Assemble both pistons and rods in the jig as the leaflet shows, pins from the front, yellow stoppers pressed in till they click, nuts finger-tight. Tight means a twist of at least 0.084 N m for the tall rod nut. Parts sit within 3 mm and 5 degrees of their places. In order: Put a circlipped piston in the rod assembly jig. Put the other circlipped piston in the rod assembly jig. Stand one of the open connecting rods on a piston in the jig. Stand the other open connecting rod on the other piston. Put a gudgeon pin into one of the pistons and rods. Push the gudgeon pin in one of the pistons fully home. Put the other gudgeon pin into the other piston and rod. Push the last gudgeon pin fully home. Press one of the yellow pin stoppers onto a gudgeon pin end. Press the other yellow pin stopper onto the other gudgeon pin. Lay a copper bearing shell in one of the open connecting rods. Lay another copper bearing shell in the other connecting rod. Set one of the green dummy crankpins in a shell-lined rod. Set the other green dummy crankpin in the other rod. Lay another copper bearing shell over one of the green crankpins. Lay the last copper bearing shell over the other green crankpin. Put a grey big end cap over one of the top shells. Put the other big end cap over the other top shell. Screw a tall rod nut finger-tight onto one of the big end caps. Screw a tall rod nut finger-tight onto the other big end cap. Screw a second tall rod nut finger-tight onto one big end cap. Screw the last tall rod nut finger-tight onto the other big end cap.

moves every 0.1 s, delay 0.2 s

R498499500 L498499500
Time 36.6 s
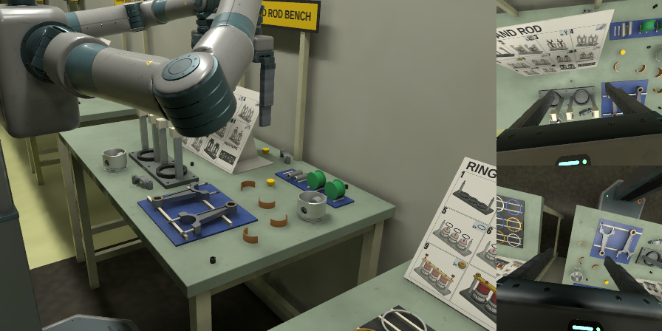C522 R493567479500600500441500581128e473536406 L464577611500600500559500419128e396525660

hold
L498499499499499500500
L498500496498499500500
L497500493496498500500e500500500
L496501489494497500500e499500501
L496500486492495500500e499499501
L495500482490494501500e499500501
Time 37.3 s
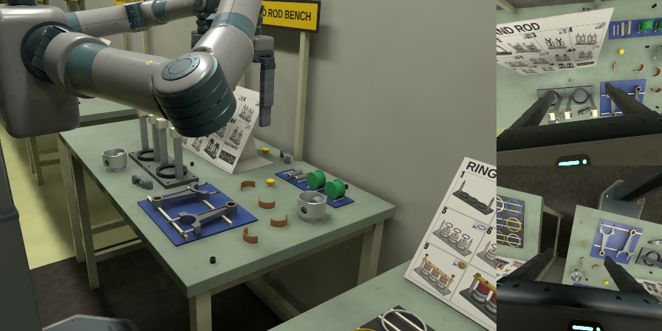C522 R493567479499600500441500581128e473536406 L464578609500600497561498420128e396525660

L495500478488493502500e498502502
L494499475486491502500e498501502
L493497471484490503500e494501505
L493495468482488503500e494500505
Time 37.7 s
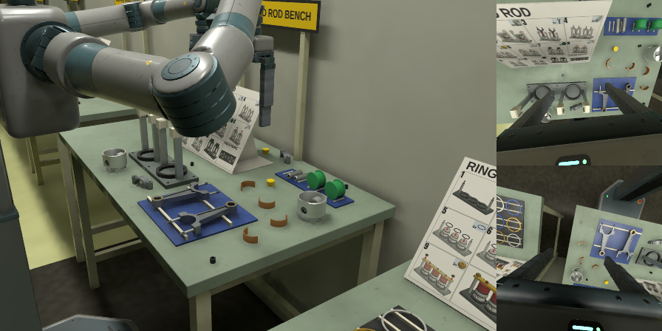C522 R493567479500600500441500581128e473536406 L463578603499599486566490426128e395525661

L493492465480486504500e494500505
L493489462478484506500e493502506
L493486460476482508500e493502506
L495481459475480509500e493502506
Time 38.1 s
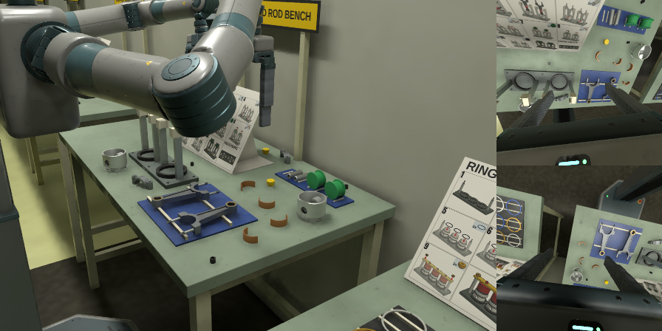C522 R493567479500600500441500581128e473536406 L462577594499595469575481436128e393524663

L497476459473478511500e491501507
L500471460472476513500e491501507
L503466461470474515500e489500508
L507460464468472517500e488502509
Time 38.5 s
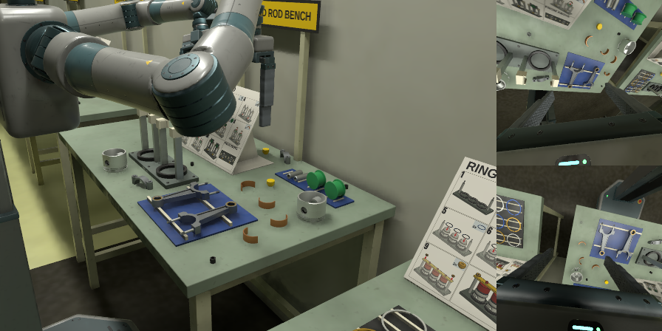C522 R493567479499600500441500581128e473536406 L461571582499584446588474460128e391524665

L511456469467470519500e488502509
L517452475466468522500e488503509
L522448482465467525500e486503510
L528447490464466527500e487503509
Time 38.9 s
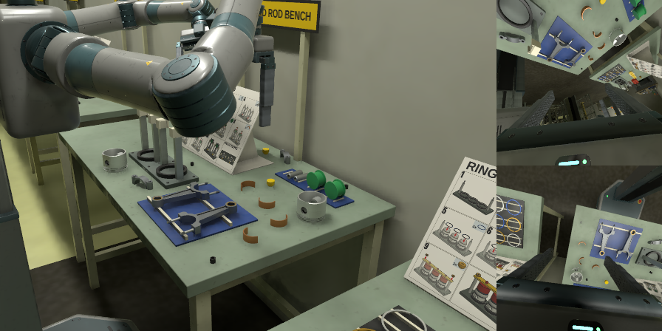C522 R493567479500600500441500581128e473536406 L464558570508559420599486500128e386524668

L535447500463465530500e485504510
L541450511462464532500e486503509
L545455521461464534500e484503510
L544464526462467534500e487503508
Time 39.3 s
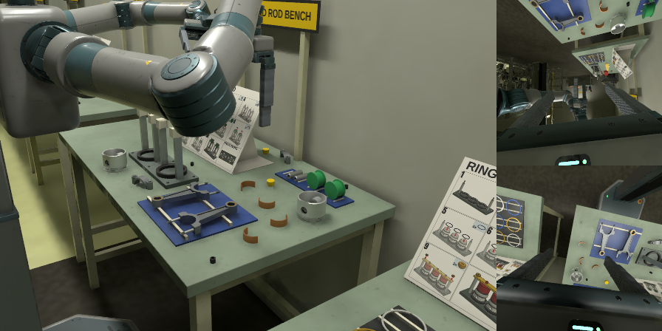C522 R493567479500600500441500581128e473536406 L474542568527531409591523534128e381524671

L539476526465472532500e492503505
L533487522469478530500e498506502
L529496518472482528500e503505499
L528503516474484527500e505506498
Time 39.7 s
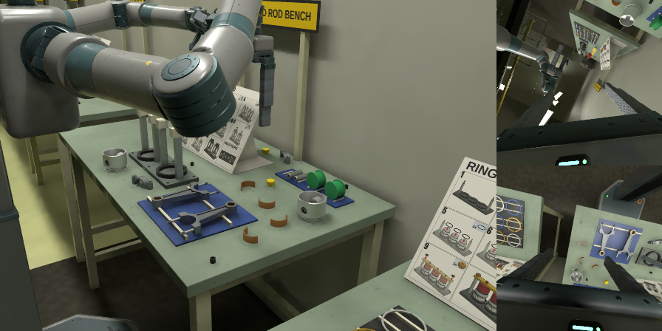C522 R493567479500600500441500581128e473536406 L486534574547511412566561543128e378523672

L528509517475485527500e506504497
L529515520476485527500e506504497
L528520523476484528500e505501497
L528526525477484529500e505501497
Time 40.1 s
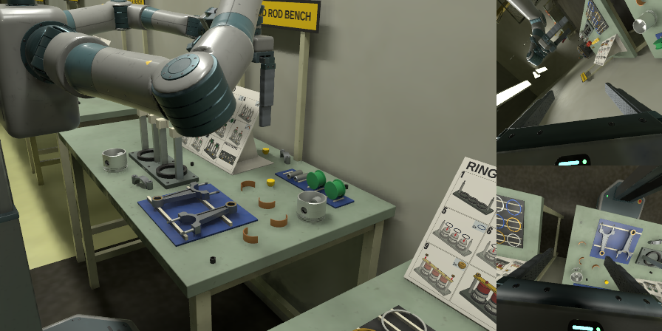C522 R493567479500600500441500581128e473536405 L496535580561502421534590528128e379525672

L526532525478483530500e505501497
L524538527479483531500e506504497
L521542532480481532500e502502499
L516541544485478530500e494503504
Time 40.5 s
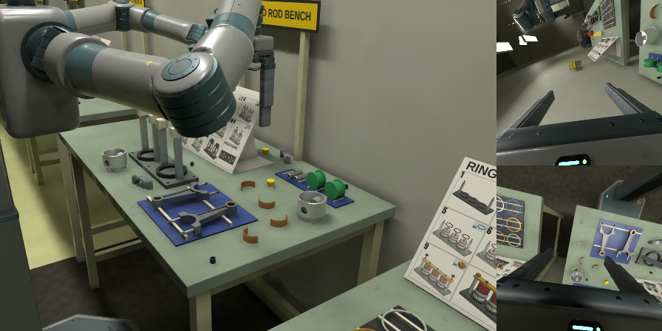C522 R493567479500600500441500581128e473536406 L505544588573504431501600507128e380525671

L507534554493476527500
L497527561500476525500
L487523562504478523500e472502515
L478521560505480523500e473504514
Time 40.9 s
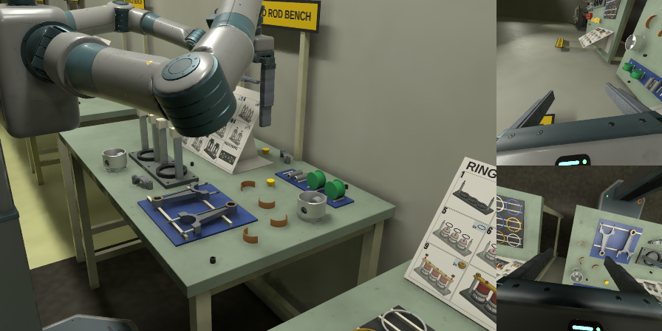C522 R493567479499600500441500581128e473536406 L509555600583517446475597492128e379526672

L470522557506482523500e471504514
L463522553506485523500e471503513
L456522550506487523500e471502512
L450520546506488524500e472502511
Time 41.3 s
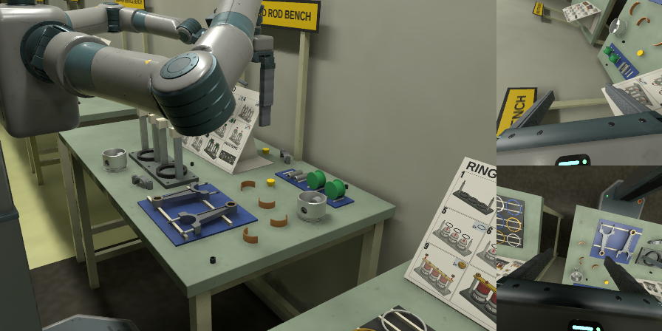C522 R493567479500600500441500581128e473536405 L502562621584543467452587488128e367527678

L444519543506490524500e470503511
L439517539506492524500e471504510
L436515536506493523500e472504509
L434513532505494523500e473503508
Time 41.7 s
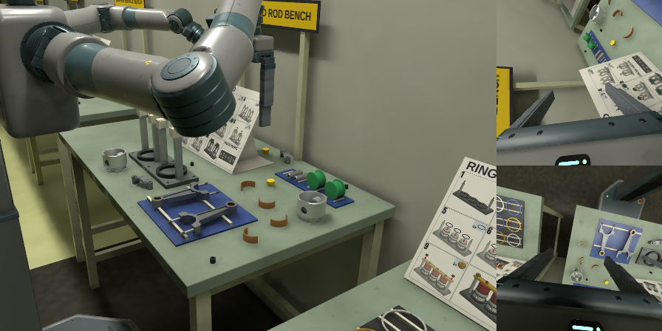C522 R493567479499600500441500581128e473536405 L488568632576561479435575486128e360528681

L432511529505496523500e474502507
L431510526505497522500e475503506
L430507524505498522500e477502505
L430505522505499521500e476503505
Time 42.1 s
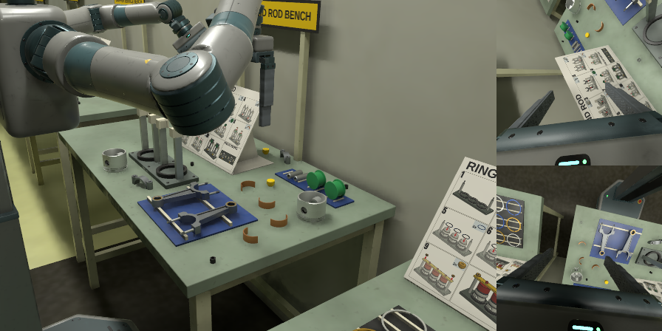C522 R493567479500600500441500581128e472536405 L468572642560579486420559485128e351529683

L431502520505499520500e478502504
L433500519505500519500e480500503
L435499517504501518500e482500502
L438497515504501518500e483499502
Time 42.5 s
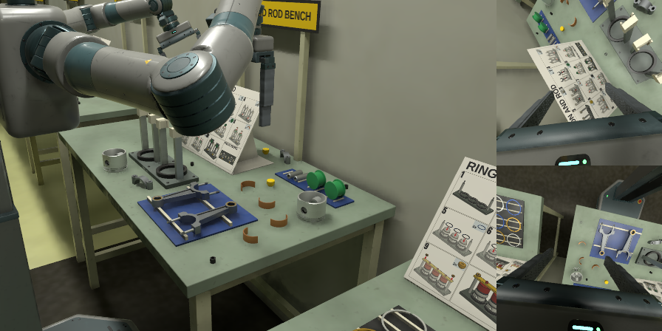C522 R493567479500600500441500581128e473536405 L445574649540591492409539487128e340530685

L440496514504501517500e483500502
L444495513504501515500e486501501
L447494512503502514500e486502501
L451494511503502513500e487502501
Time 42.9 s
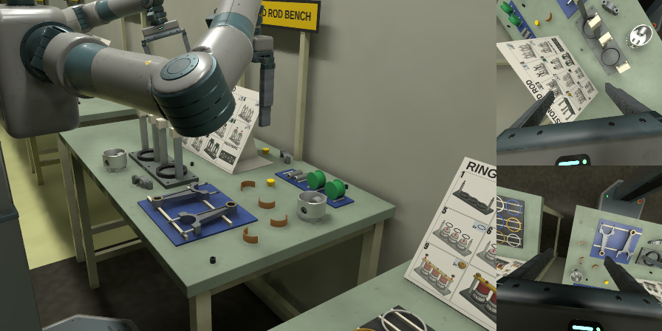C522 R493567479500600500441500581128e473536406 L427573653523597495403523489128e334530686

L456493510503502512500e489502501
L460494509503502511500
R499499500 L465494508502501509500
L469495506502501508500
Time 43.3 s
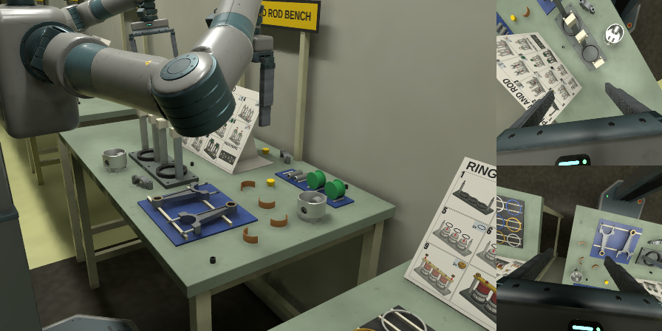C522 R493567479500600500441500581128e473536406 L412572656511599498401510491128e329530686

L474495506502501507500e495500500
L478495504502501506500e498501500
L484496503e499503500
L489497502500501503500
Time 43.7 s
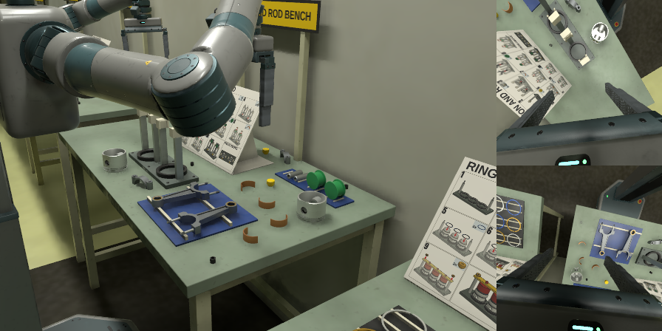C522 R493567479500600500441500581128e473536406 L405571658504600499400503492128e327530686

L493499501500500502500
L496499501
hold
L498499500
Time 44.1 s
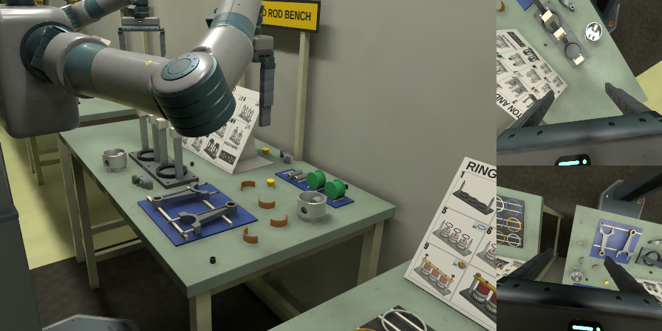C522 R493567479500600500441500581128e473536406 L402570659500600500400500493128e326530686

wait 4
L498499500
hold
L497499499
hold
L498499499
hold
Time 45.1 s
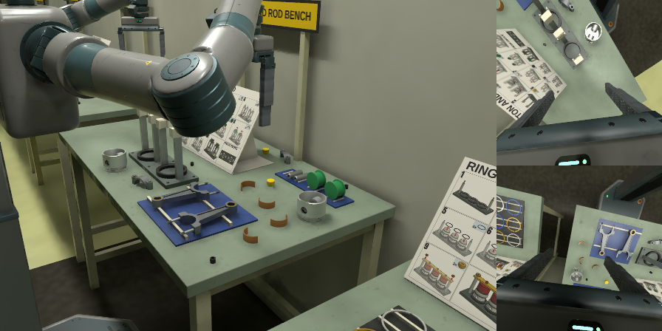C522 R493567479500600500441500581128e473536406 L401570659500600500400500493128e326530686

L499499500
hold
B497496499
B489488496
B478478492
B468469489
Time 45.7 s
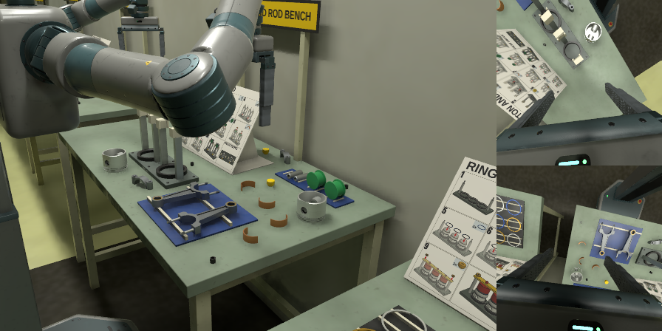C522 R493567479500600500441500581128e473536405 L401570659500600500400500493128e326530686

B461461486
B457456484
B456455484
B459458485
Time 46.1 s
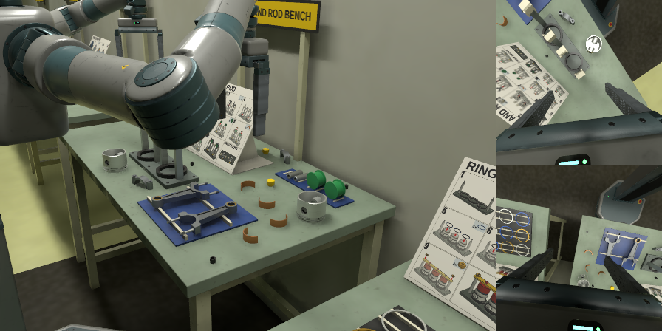C522 R489566458500600499444500583128e466536384 L402570640500600500400500496128e328530670

B464463487
B470470489
B479479492
B490490496
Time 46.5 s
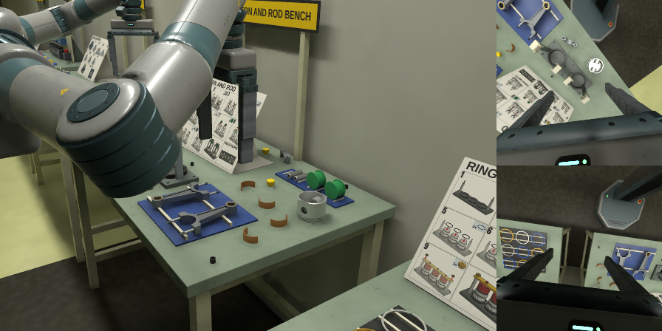C522 R483567426500600500447500585128e457537356 L404569612500600500400500500128e331530646

hold
hold
hold
hold
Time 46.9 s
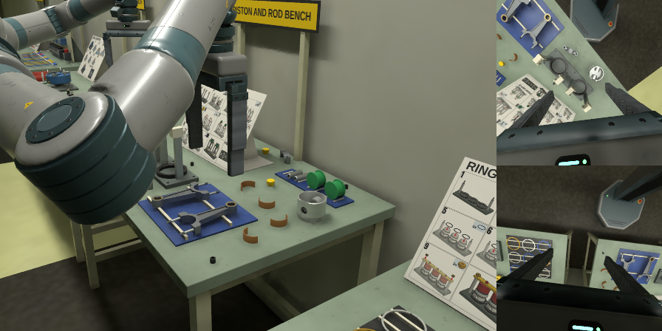C522 R480567417500600500448500586128e454537347 L404569604500600500400500502128e332531639

hold
hold
hold
hold
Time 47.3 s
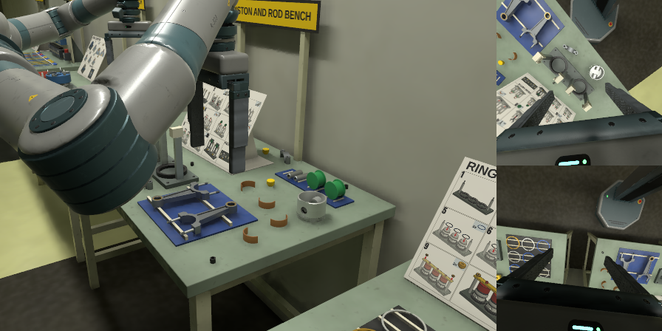C522 R480567418500600500448500586128e454536347 L404570605500600500400500502128e332530639

hold
hold
hold
hold
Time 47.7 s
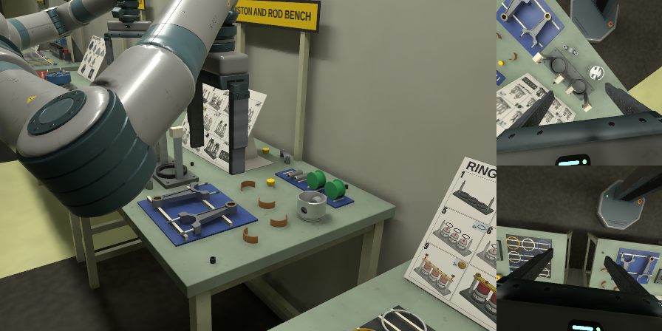C522 R480567418499600500448500586128e454536347 L404570605500600500400500502128e332530639

hold
L495507501500497500478e495498500
L490517502500493500500e485497501
L483529503500486500500
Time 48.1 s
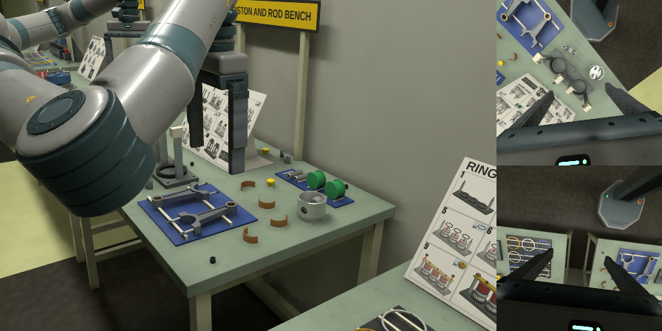C522 R480567418500600500448500586128e454536347 L404570605500600500400500502128e332530639

L477539503500479500500
L473549504500471499500
L470556505500464500500
L468559505500459500500
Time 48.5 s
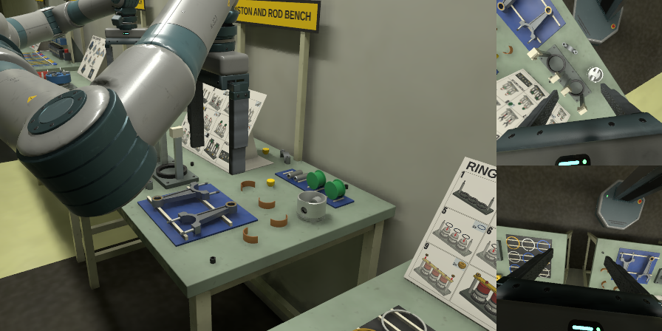C522 R480567418500600500448500586128e454536347 L401577605500600500401500490106e326531639

L467560505500456500500
L468560505500456500500
L469560504500458499500
L472558504500463499500
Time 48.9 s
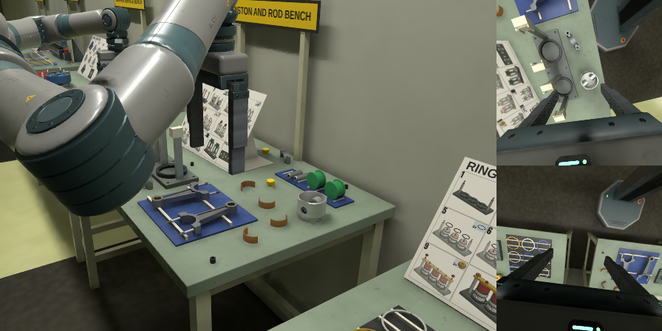C522 R480567418500600500448500586128e454536347 L391597607500600500415500447106e311539639

L475555503500469500500
L481549502500477500500
L487543502500485500500
L492535501
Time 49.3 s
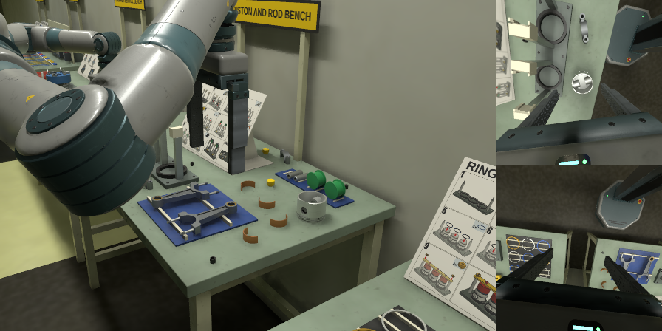C522 R480567418500600500448500586128e454536347 L383612608500600500439500420106e303543637

L495527500
L497517500
hold
hold
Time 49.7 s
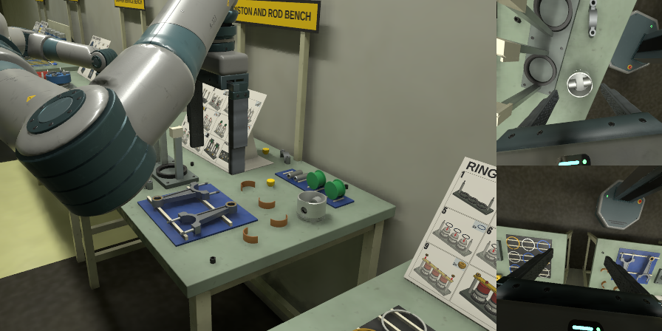C522 R480567418500600500448500586128e454536347 L380625609500600500450500413106e301547636

hold
hold
L499499499
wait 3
L499507500
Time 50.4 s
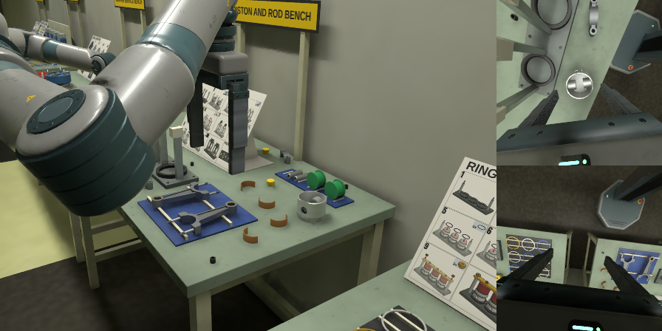C522 R480567418500600500448500586128e454536347 L380627609500600500450500413106e300547636

L499516499
L499525499500499500500
L499529499
L499527499
L499522499
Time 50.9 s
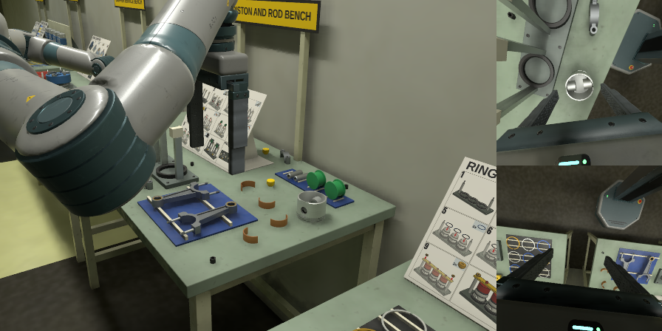C522 R480567418500600500448500586128e454536347 L380631608500600500450500413106e301549636

L499514499
hold
hold
L499500500
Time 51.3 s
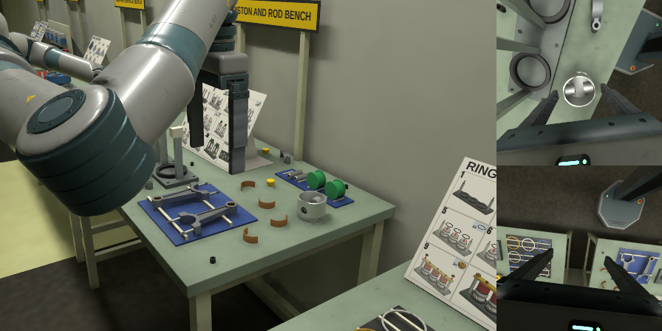C522 R480567418500600500448500586128e454536347 L380638608500600500451500413106e302552636

hold
hold
L499499500500500500460
L499499500500500500460
L499499500500500500460
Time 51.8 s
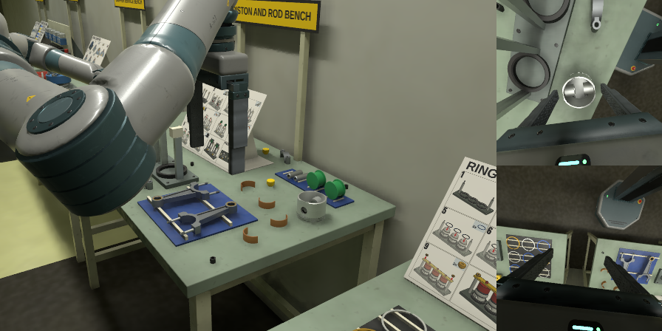C522 R480567418500600500448500586128e454536347 L380639608500600500451500413094e302552636

L499500500500500500490
L499500500500500500490
L499499500500500499490
hold
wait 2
